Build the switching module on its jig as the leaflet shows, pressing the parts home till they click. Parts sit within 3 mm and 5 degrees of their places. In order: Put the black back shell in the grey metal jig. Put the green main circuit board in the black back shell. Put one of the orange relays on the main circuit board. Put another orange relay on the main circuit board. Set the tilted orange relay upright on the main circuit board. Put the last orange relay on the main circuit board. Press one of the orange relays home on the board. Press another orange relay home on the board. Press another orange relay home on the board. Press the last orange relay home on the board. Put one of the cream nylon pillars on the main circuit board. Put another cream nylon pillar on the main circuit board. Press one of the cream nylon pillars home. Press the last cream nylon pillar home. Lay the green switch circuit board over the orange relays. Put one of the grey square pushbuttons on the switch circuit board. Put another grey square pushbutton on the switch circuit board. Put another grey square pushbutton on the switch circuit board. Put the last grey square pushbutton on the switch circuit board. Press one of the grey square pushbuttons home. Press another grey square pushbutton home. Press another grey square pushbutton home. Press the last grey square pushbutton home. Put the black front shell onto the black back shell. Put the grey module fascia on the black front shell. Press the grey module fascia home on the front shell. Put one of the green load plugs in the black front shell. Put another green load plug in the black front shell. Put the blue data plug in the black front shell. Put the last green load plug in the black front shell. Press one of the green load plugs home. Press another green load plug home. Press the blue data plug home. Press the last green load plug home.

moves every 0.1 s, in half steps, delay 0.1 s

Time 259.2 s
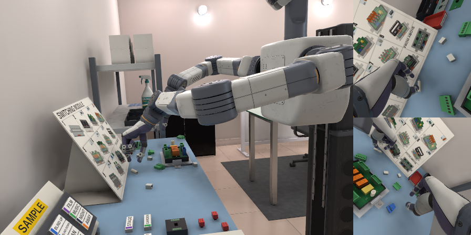C510 R474568537500600500407500463009t515530624i515564625m506544574r490540566l479539560e548500609 L455580473492597476593499463013t515472624i515432626m506456574r490460565l479461559e520524402

hold
L500502500
L500502500501500499500
hold
hold
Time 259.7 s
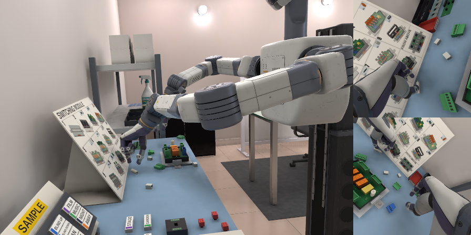C510 R474568537500600500407500463009t515530624i515564625m506544574r490540566l479539560e548500609 L455582474491598482589500454013t515472624i515432626m506456574r490460565l479461559e521526399

L501510499
L501520499500500503500
L500526500
L500524500
L500520500
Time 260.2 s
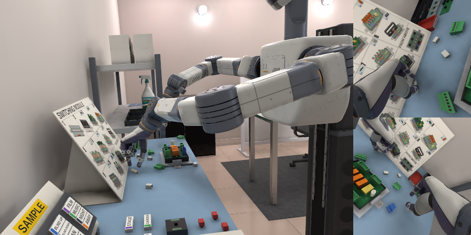C510 R474568537500600500407500463009t515530624i515564625m506544574r490540566l479539560e548500609 L455586473490598482589501454013t515472624i515432626m506456574r490460565l479461559e522529399

L500516500
L506510497
L510504492
L511502488
L511502488i500501499
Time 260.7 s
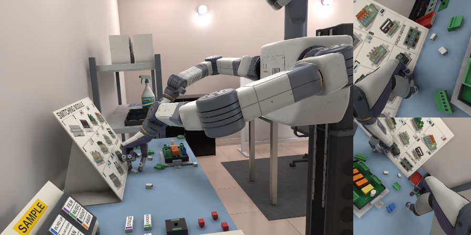C510 R474568537500600500407500463009t515530624i515564625m506544574r490540566l479539560e548500609 L456588473490598482589501454013t515472624i515432626m506456574r490460565l479461559e523530397

L512500487i500502499
L511500488
L512500489t499500500i499500500
L512500489
L511500488i500499500e502492486
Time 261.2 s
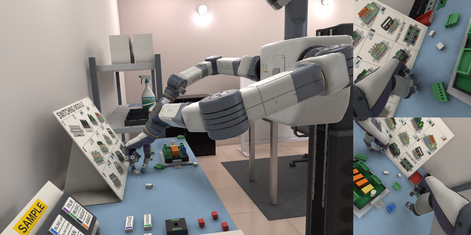C510 R474568537500600500407500463009t515530624i515564625m506544574r490540566l479539560e548500609 L459588470490598482589501454012t515472624i515434625m506456574r490460565l479461559e524530394

L511500488
L511500488
L511500491
L510500492
L508500494
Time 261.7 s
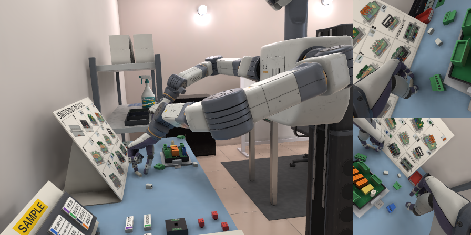C510 R474568537500600500407500463009t515530624i515564625m506544574r490540566l479539560e548501609 L462588467490598482589501454013t515472624i515433625m506456574r490460565l479461559e525529390

L504500496
hold
L500498500
L499492501
L497484503
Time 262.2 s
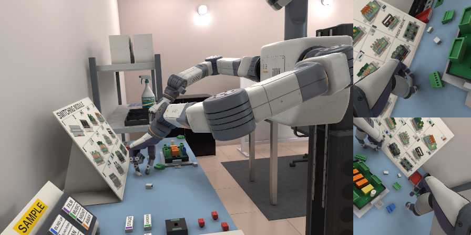C510 R474568537500600500407500463009t515530624i515564625m506544574r490540566l479539560e548501609 L463588466490598482589501454013t515472624i515433625m506456574r490460565l479461559e525529389

L499476501
L500472500
L499470499
L500480500
hold
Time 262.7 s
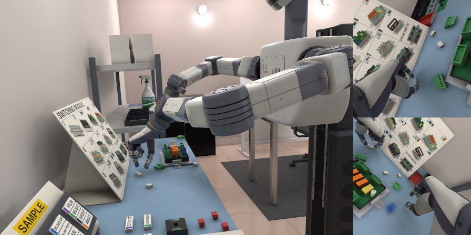C510 R474568537500600500407500463009t515530624i515564625m506544574r490540566l479539560e548501609 L463582466490598482589501454013t515472624i515433625m506456574r490460565l479461559e525526389

hold
hold
L497494500497484500500t501497500i500501500
L494488500496466499500t501488497i501509498m500500498r500500499l500500498
L492488500493454499500t500495499i500503499m499500500r500500501l501500500e481490548
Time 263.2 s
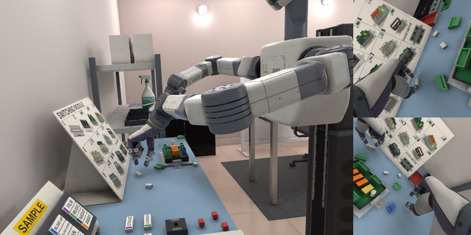C510 R474568537500600500407500463009t515530624i515564625m506544574r490540566l479539560e548501609 L462580466492598479594500465008t515469624i516435625m506456574r490460565l478461559e523526392

L492494500490450499500t501487496i501512496m500500498r500500498l501500498e479490559
L490496499489446501500t500507502i499495502m500500502r500500501l500500501
L489498501490444499500m500500501l500500501
L489500501490442499500
L490504499490444499500
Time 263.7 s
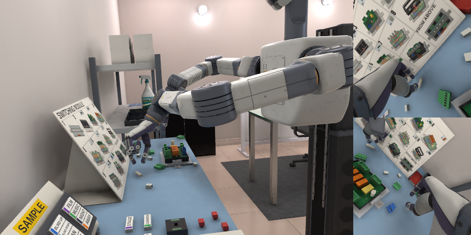C510 R474568537500600500407500463009t515530624i515564625m506544574r490540566l479539560e548500609 L460579466505596472600498508008t515469624i515435626m506456574r490460566l479461559e519525404

L491504498489446501500
L491508498489448501500
L493512499492454500500e498500571
L493516499493462499500
L496508499496478499500
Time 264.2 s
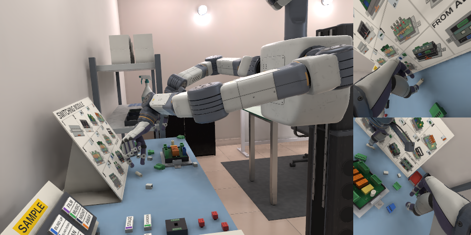C510 R474568537500600500407500463009t515530624i515564625m506544574r490540566l479539560e548500609 L459581465520593469584500554011t515471625i515434626m506456574r490460566l479461560e518526426

L500504500
hold
hold
L499512501
L499522501
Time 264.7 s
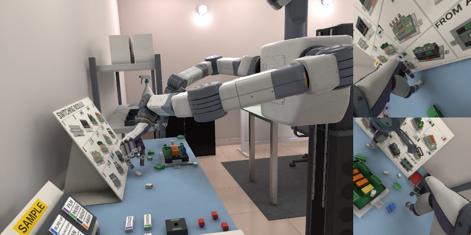C510 R474568537500600500407500463009t515530624i515564625m506544574r490540566l479539560e548500609 L459583465522593469582500557011t515471625i515434626m506456574r490460566l479461560e518527428

L500526500500498500500
L500522500
L500522500
L500518500
L500510500
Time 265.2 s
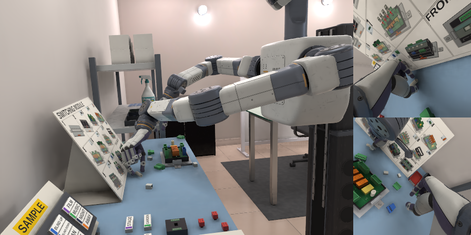C510 R474568537500600500407500463009t515530624i515564625m506544574r490540566l479539560e548500609 L458588465522593469581500558011t515471625i515434626m506456574r490460566l479461560e519530429

hold
hold
Lt500494500i501506500
hold
Lt500493500i501507500
L500506500t500494499i501509499
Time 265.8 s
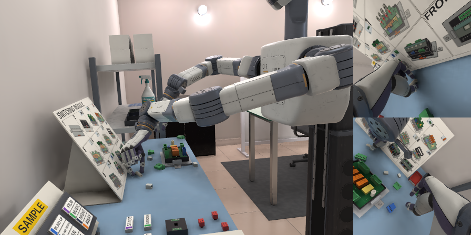C510 R474568537500600500407500463009t515530624i515564625m506544574r490540566l479539560e548500609 L458588465521593469581501558005t515466625i515436627m506456574r490460566l479461560e519530429

Lt500495500i501509499
Lt500495500i501509499
Lt500499499i501506498
Lt501495497i502510496m500500499r500500499l500500499
Lt501490496i502514495m500500497r500500497l501500497
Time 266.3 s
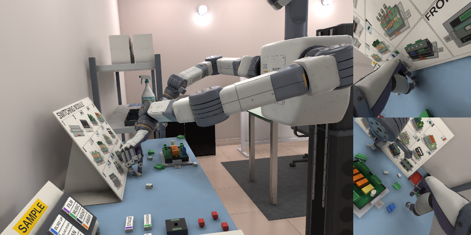C510 R474568537500600500407500463009t515530624i515564625m506544574r490540566l479539560e548500609 L458588465521593469581501558000t515463625i515440627m506456574r490460566l479461560e519530429

Lt501489496
L503502503503502500500i502512496m500500497r500500497
L507482504507502501500m500500497r500500497l501500497
L513460504513504504500m500500497
L524446506527508509500t501492498i501508498m500500497r500500497
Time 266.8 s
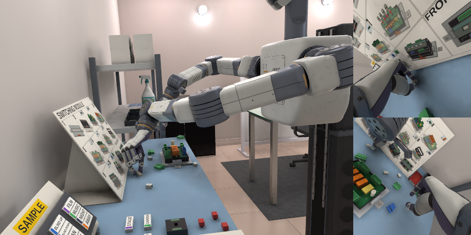C510 R474568537500600500407500463009t515530624i515564625m506544574r490540566l479539560e548500609 L459586466520594472582500557000t515463624i516443626m506456570r490460562l479461556e519529425

L536450511540510515500t501493498i501506498m500500497r500500497l500499498e501494401
L545456513550512519500t501492498i501508498m500500497e512510392
L548462516556514518500t501491497i501509497m500500497r500499498e523524391
L550470516556514518500t501490497i501510497m500500497r500499498l500499499
L549474517558514520500t502488496i502511496l500499499
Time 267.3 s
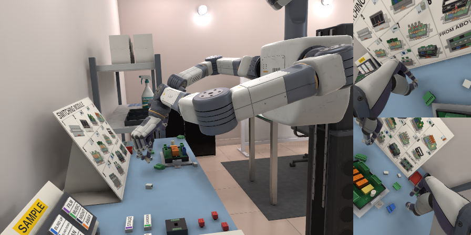C510 R474568537500600500407500463009t515530624i515564625m506544574r490540566l479539560e548500609 L468575471504599510588492546000t515463624i516442626m506456565r490459558l479460553e523533399

L548478516558514520500m500499498r499499498l500499499
L548482516558516520500l500499499
L549486517558516520500t501489496r499499499e566554422
L548490519558514520500e570556431
L548496519558514520500e578560441
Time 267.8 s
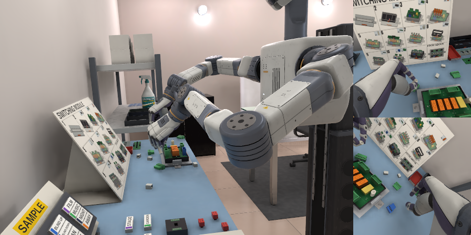C510 R474568537500600500407500463009t515530624i515564625m506544574r490540566l479539560e548501609 L480569477490582557595491529000t515463624i516442626m506455563r490458556l478458551e538546378

L546502520558514520500
L545508519556514518500
L541518518552514517500
L529536513538510515500
L517548508523506510500
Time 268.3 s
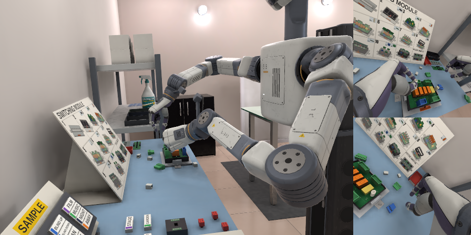C510 R474568537500600500407500463009t515530624i515564625m506544574r490540566l479539560e548501609 L492569483488544589599498514000t515463624i516442626m506455563r490458556l478458551e560563371

L507536504t501491497i501509497r500499499
L503516503t501494498i501505498r500499500
L500504500501500499500t501495499i501504499m500501502r500500501l500501501
Lr500501502l500501502
Lm500501503r500501502
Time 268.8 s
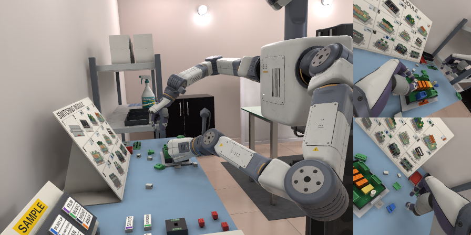C510 R474568537500600500407500463009t515530624i515564625m506544574r490540566l479539560e548501609 L493575484489537592599499513000t515463624i516441626m506455564r490458557l478459552e565567372

Li500506498r500500502l501500502
L500500500500500503500
L500504500499500504500
L500506500
L499508501
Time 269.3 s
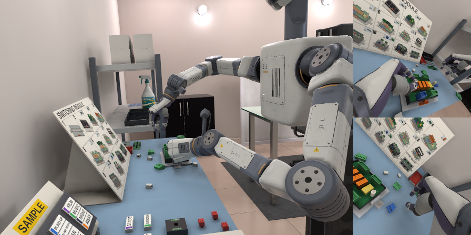C510 R474568537500600500407500463009t515530624i515564625m506544574r490540566l479539560e548501609 L493576484488537592599501513000t516463624i516442626m506456566r490458559l479459554e565568372

L499508501
L500508500
L500506500
L500506500
hold
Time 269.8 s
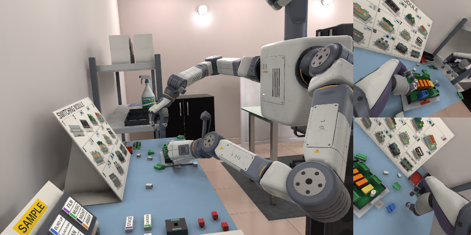C510 R474568537500600500407500463009t515530624i515564625m506544574r490540566l479539560e548501609 L493577484488537592599501513000t516463624i516442626m506456566r490458559l479459554e566569373

hold
hold
L500502500t500497499i500503499
L500504500t501500500i500501500
Lt500502500i500498500
Lt500504500i499496500
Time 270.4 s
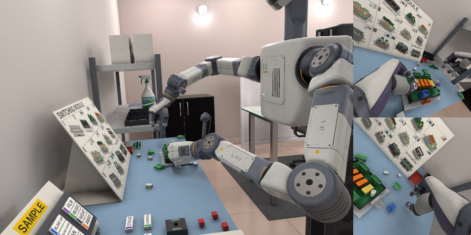C510 R474568537500600500407500463009t515530624i515564625m506544574r490540566l479539560e548501609 L493578484488537592599501513001t516465625i516441626m506456566r490458559l479459554e566569373

L500496500t499507500i499493500m500500502r500501502l500501501
L500490500i499495500r500500502
L500484500t500503500m500500502r500500502l500500502e491490495
L500482500m500500502r500500502l500500502e490488493
L501478499m500500502r500500502e490488493
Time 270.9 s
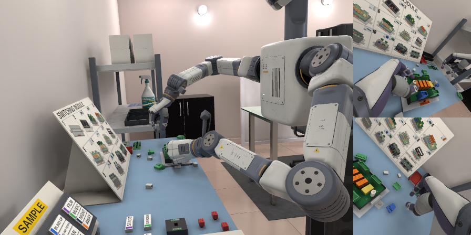C510 R474568537500600500407500463009t515530624i515564625m506544574r490540566l479539560e548500609 L493576484488537592599501513010t515471625i515435626m506456569r490458561l478460556e566568373

L501476499i500501500m500500502r500500502l500500502e491488495
L500482500i500501499m500500502r500500502e493492496
Lm500500502r500500502
Lm500500502l501500501
Lm500500502r500501501
Lt499508500i504504501m499507500r500507500l502505501
